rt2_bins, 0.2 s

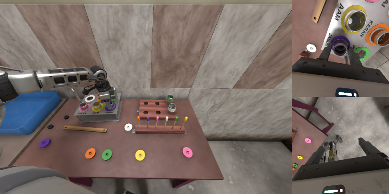R 270 -400 1053, 0 0 -100, -34 -94 0, 110. L 449 349 905, 0 0 -100, 84 54 0, 52. Base. Camera 120 23 1341, 70 21 -68, 28 -96 0

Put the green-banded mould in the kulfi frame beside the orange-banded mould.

0 128 128 128 128 128 128 0 126 124 149 128 128 129 135 128 128 128
